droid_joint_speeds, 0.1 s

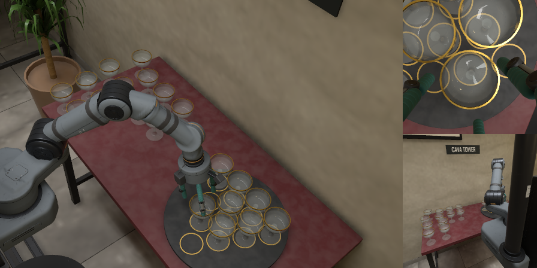R joints -17 60 42 88 -17 47 159, 540 -293 150, 9 -16 -98, -52 -85 9, 98. Torso joints 712. Base. Camera -74 -862 1416, 48 46 -75, 76 -65 8

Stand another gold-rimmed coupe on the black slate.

[-0.24, 0.07, -0.47, 0.35, 0.00, 0.21, -0.20, 0.24, -0.001, 0.000, 0.000, 0.00]
